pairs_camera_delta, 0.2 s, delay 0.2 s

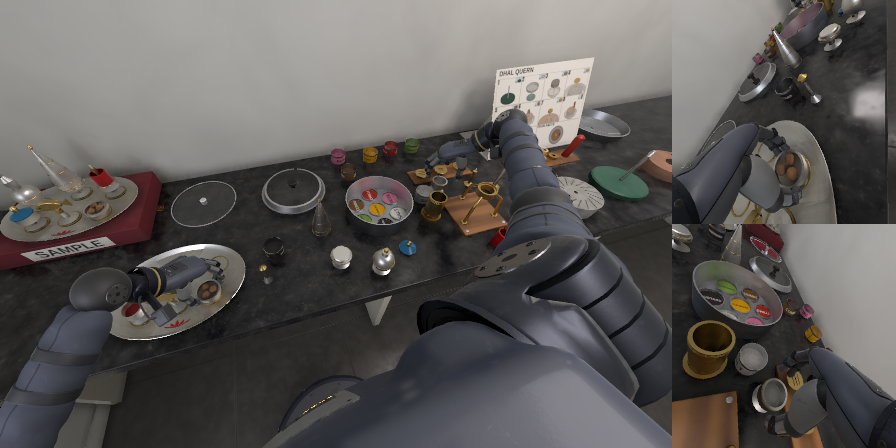R 345 -157 808, 0 62 79, -93 -30 23, 66, tips 15 6 124, 24 87 126, 6 87 125, -10 40 66, -21 39 59. L -314 159 605, -1 61 79, -47 70 -54, 51, tips 16 -13 124, 24 -79 125, 7 -78 126, -10 -43 56, -22 -41 51. Base. Head -34 52. Camera 605, 0 -62 -79

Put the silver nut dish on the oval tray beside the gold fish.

R: position x=+0 y=+13 z=+17 grip=-1 thumb thumb_x=+0 thumb_y=+0 thumb_z=+0 index index_x=+0 index_y=+0 index_z=+0 middle middle_x=+0 middle_y=+0 middle_z=+0 ring ring_x=+0 ring_y=+0 ring_z=+0 little little_x=-1 little_y=+0 little_z=+0 | L: position x=+0 y=+0 z=+0 grip=-15 thumb thumb_x=+0 thumb_y=-12 thumb_z=-1 index index_x=+0 index_y=+7 index_z=+0 middle middle_x=+0 middle_y=+6 middle_z=-1 ring ring_x=+0 ring_y=+0 ring_z=+0 little little_x=+1 little_y=+0 little_z=+0 | base forward=+0 left=+0 turn_left=+0.0
